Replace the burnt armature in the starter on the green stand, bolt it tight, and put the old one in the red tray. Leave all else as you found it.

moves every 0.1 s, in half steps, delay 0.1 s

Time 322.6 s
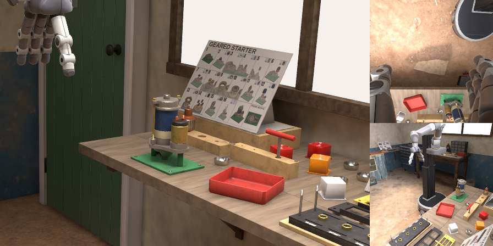C515 R431560596500600500439500580153t500408676i530590678m500590678r470590678e382463677

hold
B500500497
B500500490
B500500480
B500500471
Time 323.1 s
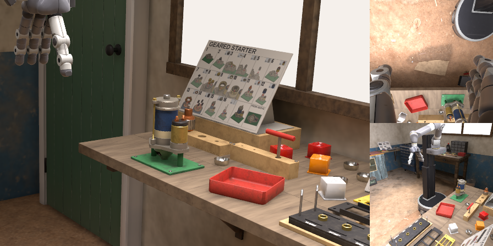C515 R429560593500600500441500581153t500408676i530590678m500590678r470590678e382464676

R498500499 B500500462
R498500499 B500500453
B500500445
R500500497 B500500439
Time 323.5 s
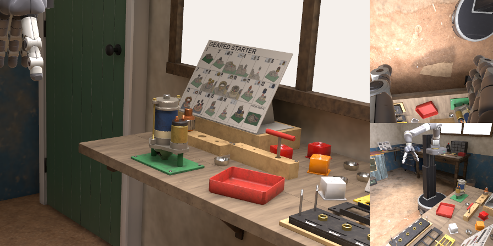C515 R418560576500600500452500588153t500408676i530590678m500590678r470590678e382464666

R498500499 B500500434
B500500428
R498498499 B500500424
B500500422
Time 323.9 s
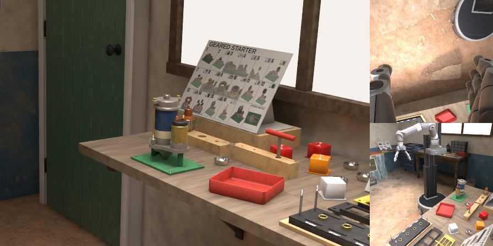C515 R391560549500600500474500597153t500408676i530590678m500590678r470590678e378464642

B500500422
R499500502 B500500421
B500500422
B500500424
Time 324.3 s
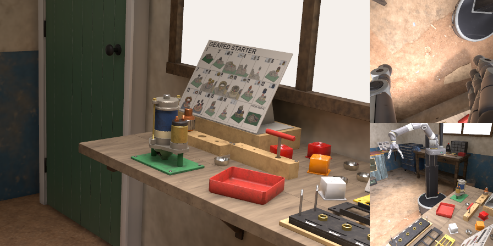C515 R359560528500600500498500600153t500408676i530590678m500590678r470590678e368463622

R500500500 B500500429
B500500434
R502500501 B500500439
B500500446
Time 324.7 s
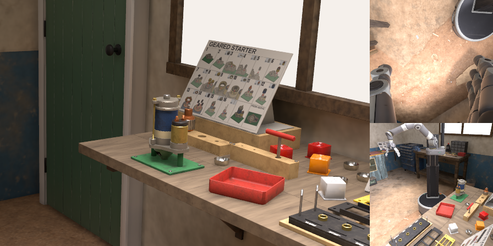C515 R331560518500600500517500599153t500408676i530590678m500590678r470590678e360464611

B500500454
R502500501 B500500462
B500500471
B500500481
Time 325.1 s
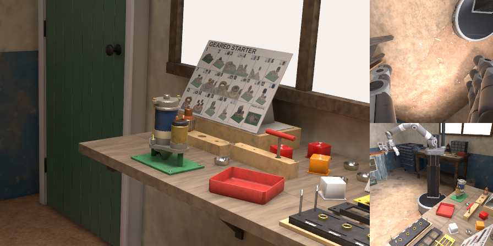C515 R309560514500600500531500595153t500408676i530590678m500590678r470590678e349464600

R503498500 B500500490
R504498501 B503500497
B509500501
B518500501
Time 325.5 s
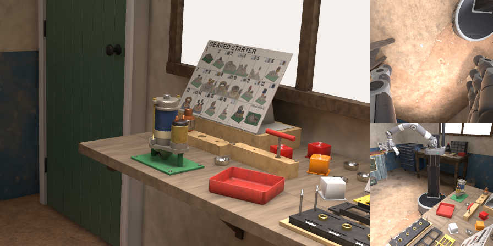C515 R308560514500600500533500595153t500408676i530590678m500590678r470590678e349463599

B528500501
B536500501
B543500501
B550500500
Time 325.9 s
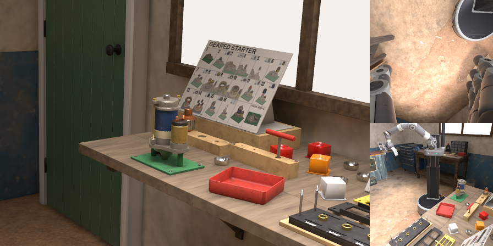C515 R320560510500600500532500595153t500408676i530590678m500590678r470590678e359463596

B557500500
B561500501
B564500501
B567500501
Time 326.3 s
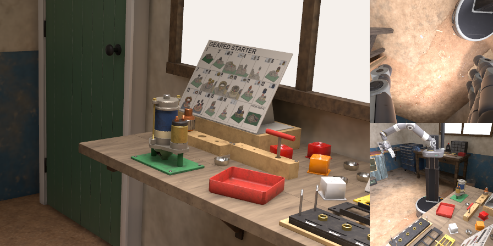C515 R349560500500600500532500595153t500408676i530590678m500590678r470590678e389463586

B569500501
B569500502
B568500501
B564500500
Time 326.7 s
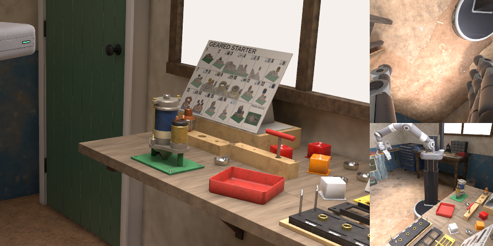C515 R378560490500600500532500595153t500408676i530590678m500590678r470590678e418463576

B559500500
B553500500
B548500500
B541500500
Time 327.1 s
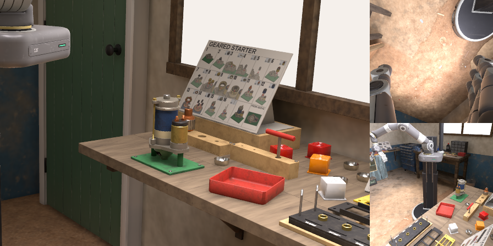C515 R401560482500600500532500595153t500408676i530590678m500590678r470590678e441464568

B533500500
B525500500
B516500500
hold
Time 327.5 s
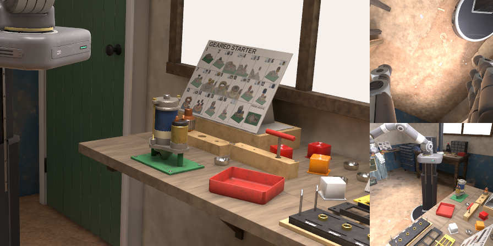C515 R412560479500600500532500595153t500408676i530590678m500590678r470590678e452464565

B501500507
B500500520
R504500501 B500500535
B499500549
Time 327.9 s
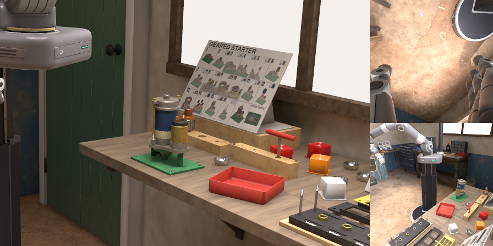C515 R418560479500600500528500596153t500408676i530590678m500590678r470590678e454463566

B500500559
R499498502 B500500566
R502500501 B500500569
B500500569
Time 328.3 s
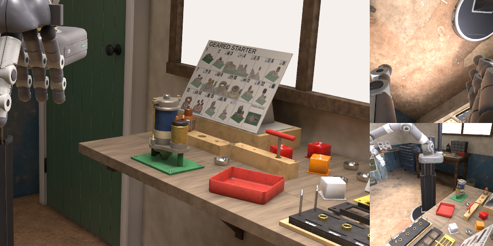C515 R451560488500600500507500600153t500408676i530590678m500590678r470590678e469463581

B500500565
B500500558
B500500548
B500500535
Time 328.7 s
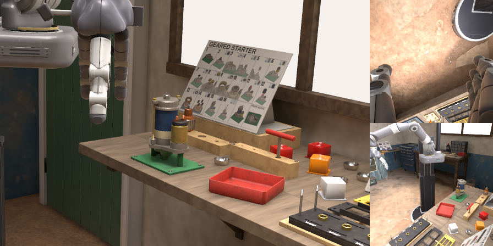C515 R477560500500600500489500599153t500408676i530590678m500590678r470590678e477464595

R498500499 B500500520
R497500497
R497500497
R498500499
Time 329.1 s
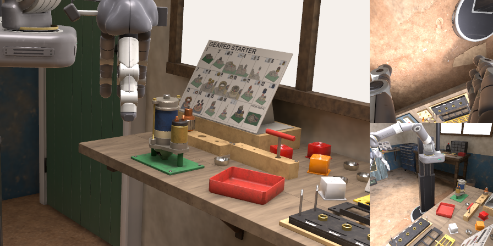C515 R482560503500600500485500599153t500408676i530590678m500590678r470590678e479464598

hold
hold
Ri500502499r500501499
Ri500509496r500509496
Ri500517491r500517491
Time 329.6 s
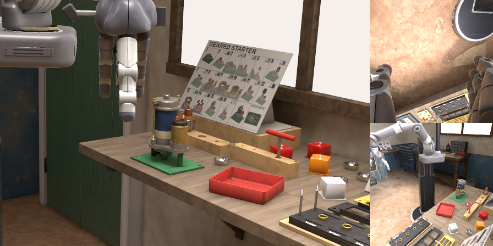C515 R481560503500600500486500599153t500408676i530591678m500590678r470591678e479464598

Ri500523488r500523487
Ri500520488r500519488
Ri500516489r500516489
Ri500510491r500510492
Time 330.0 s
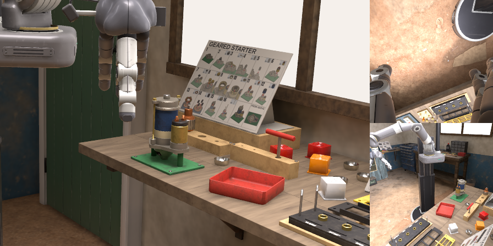C515 R481560503500600500486500599153t500407676i530616665m500590678r470614665e479464598

Ri500509492r500507495
Ri500505496r500505496
R500500513500488500500t500507500i500505496m500494500r500504497
R501504543500460500500t500512500m500488500
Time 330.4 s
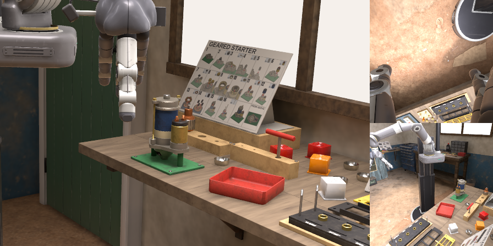C515 R481560503500600500484500599153t500407676i530622660m500590678r470623658e478463598

R504504574500434500500t500511500m500489500
R504504595500414500500t500510499m500490499
R502506603500404500500t500508499m500490499
R501508608499400502500t500507500m500489500
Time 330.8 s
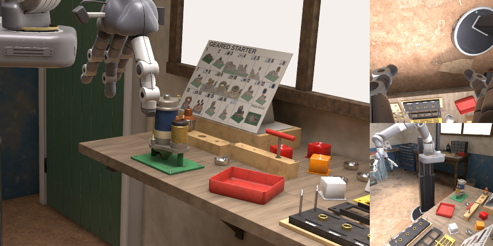C515 R482561517500600500442500582134t500420676i530623658m500577678r470625657e474453607

R503508609500398503500t500506500m500488500
R504508610502398501500t500507500m500488500
R505508609502400501500t500507500m500488500
R504508608502400501500t500508500m500488500
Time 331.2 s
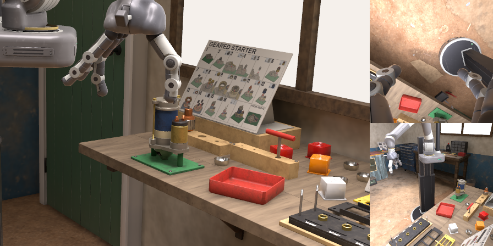C515 R483564544501600499400501506109t500429676i530623659m500561678r470625657e455436623

R504508610502398501500t500508499m500495500
R504508610502400501500t500509500m500495500
R504508608502400501500t500509500m500496500
R504508608502400501500t500510500
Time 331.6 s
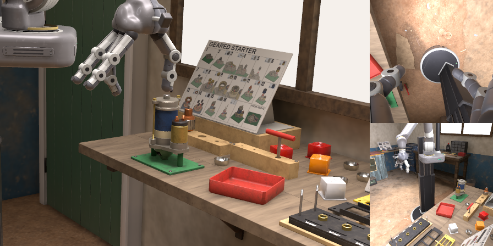C515 R484565566501600499419500441094t500436676i530623659m500554678r470625657e443430628

R504508608502400501500t500510500
R503508609502400501500t500503500i500501499m500491499r500498502
R503508609502400501500t500498500i500502498m500499500r500500501
R504508608502400501500t500501500m500499500
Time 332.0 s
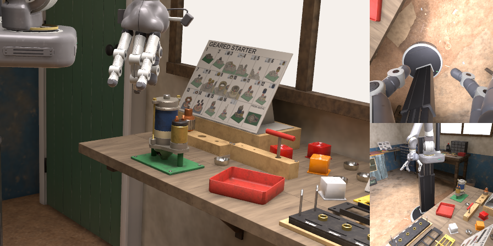C515 R485567593500600499495499400078t500445676i530623659m500547678r470624657e429426633

R505508609502400501500t500503500m500504501
R504508610502398501500t500504500i500503497m500502500
R503508609503398500500
R504508608503400500500r500501499
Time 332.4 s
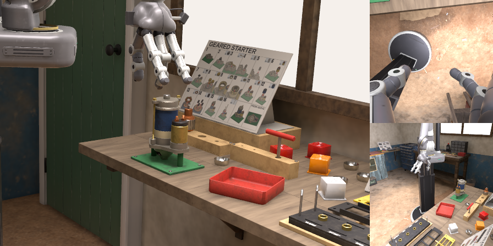C515 R486569614500600499561499421079t500447676i530623659m500549678r470624658e425425635

R504508608502400501500
R504508610502400501500
R504508610502400501500r500502498
R504508608502400501500
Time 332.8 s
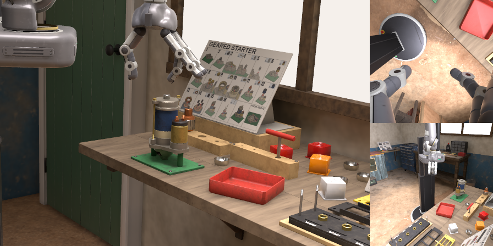C515 R487571638500600499599500488078t500448676i530622659m500549678r470623658e425425639

R505510609504400501500
R507510610504400501500
R504508610502400501500
R504508610502398501500
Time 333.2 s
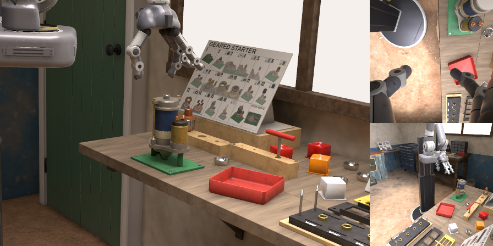C515 R489573665500600499572501570078t500448676i530622659m500549678r470623659e432427646

R504508610503400500500
R505508609503400500500
R505508609502400501500
R506510604502404501500
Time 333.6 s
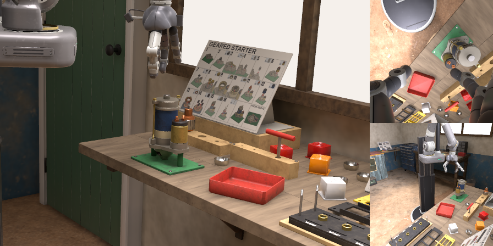C515 R490575690500600499501501600078t500448676i530622659m500549678r470623659e440430654

R506508596503410500500
R503506581503424500500
R501504558503446500500
R501502527501476498500
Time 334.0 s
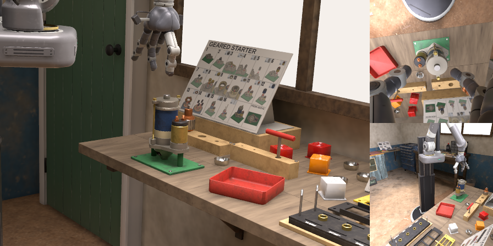C515 R490576708500600499445500583078t500448676i530622659m500549678r470623659e447433659

R501500506500496500500
hold
hold
R504504501500532500500t500507500i500502498m500493500r500502498
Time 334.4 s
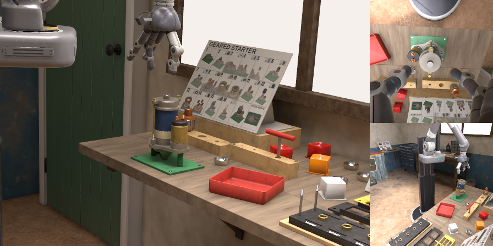C515 R491576712500600499436500577078t500448676i530622659m500549678r470623659e449434660

R507510504500564500500t500512500m500488500
R509512508502584501500t500512500m500488500
R511512509502596501500t500512500m500488500
R511514509500602500500t500512500m500488500
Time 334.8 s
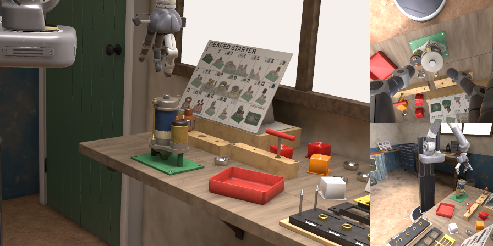C515 R492578713499600500473500596060t500456676i530621660m500540678r470622659e449435663

R511514509500602500500t500513500m500488500
R511512509500602500500t500513499m500488500
R510512506500602500500t500513499m500488500
R510514506500602500500t500503499m500497499
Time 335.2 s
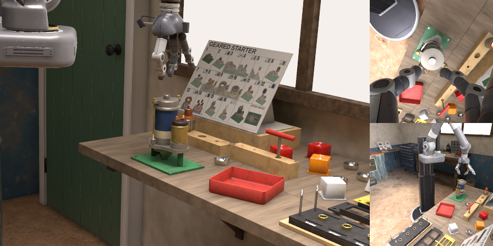C515 R495582715499600500558500581030t500471676i530621660m500525678r470622659e448438671

R511514509501602498500t500507498i500501499m500491497r500500499
R511514509501602498500t500504500i500503497m500496500r500503497
R509514508500602500500m500497501r500503497
R509512508500600500500t500503501e485514540
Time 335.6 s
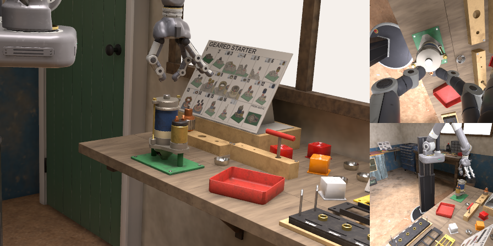C515 R497585717500600501599500515016t500478675i530620661m500517677r470620661e447440678

R511514509500602500500t500501500m500497499e482514540
R511514509500602500500t500507497i500501499m500487495r500501499e484516538
R510514506500602500500t500502500i500504496m500496499r500504496
R512512507501602498500t500506498i500501499m500492497r500501499
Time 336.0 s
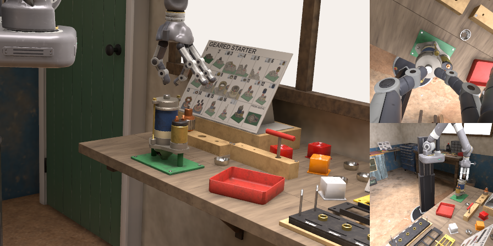C515 R499588718499600500586501448010t500480675i530620661m500514676r470620661e444443685

R511514509500602500500t500499502i500505495m500503503r500505495
R511514509500602500500t500502501m500501502
R511514509500600500500m500501503
R509512508500600500500t500503501m500497501r500506495
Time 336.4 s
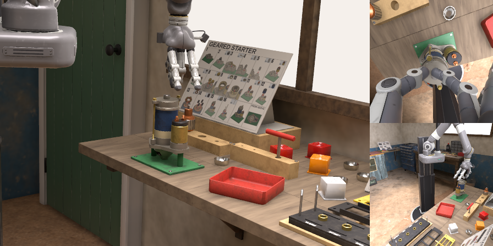C515 R502591720500600501523501403005t500483675i530619662m500511677r470619662e441448694

R510514506500596500500t500504500
R506516505500580500500t500504500m500496500
R503514503500560500500t500505500
R502510501500534500500t500505500
